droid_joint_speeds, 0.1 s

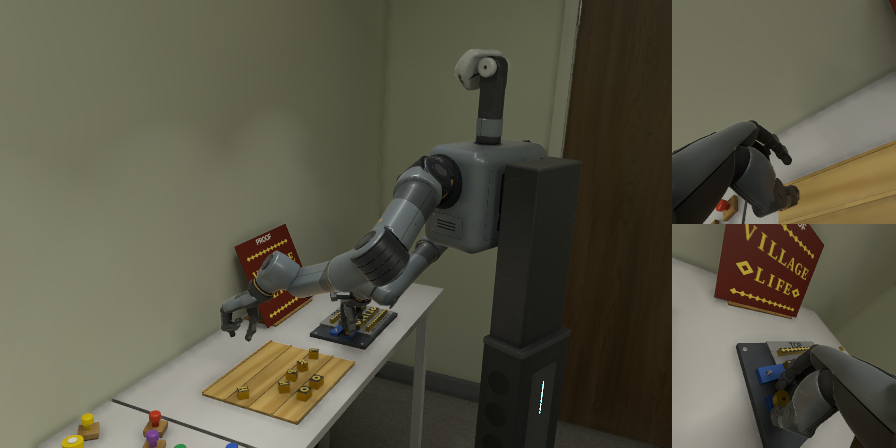R joints 45 -6 -98 76 16 -100 132, 364 163 840, 1 -2 -100, 89 -46 2, 20, tips 16 28 123, 25 65 125, 6 65 124, -13 41 60. L joints -44 63 5 118 14 -45 73, 366 532 933, 3 1 -100, -79 -61 -3, 16, tips 16 -24 123, 25 -68 125, 6 -44 75, -13 -40 66. Torso joints 789. Base. Camera -853 1256 1613, 73 -62 -27, -64 -77 2

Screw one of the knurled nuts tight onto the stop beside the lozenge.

[0.53, 0.73, -0.47, 0.84, -0.34, 1.22, -1.04, 0.74, 0.001, -0.015, -0.001, 0.000, 0.000, 0.000, 0.000, 0.000, 0.000, 0.000, 0.000, 0.000, 0.00, 0.01, 0.01, -0.02, 0.03, 0.03, -0.01, 0.83, 0.000, 0.000, 0.000, 0.000, 0.000, 0.000, 0.000, 0.000, 0.000, 0.000, 0.000, 0.000, -0.004, 0.000, 0.000, 0.00]
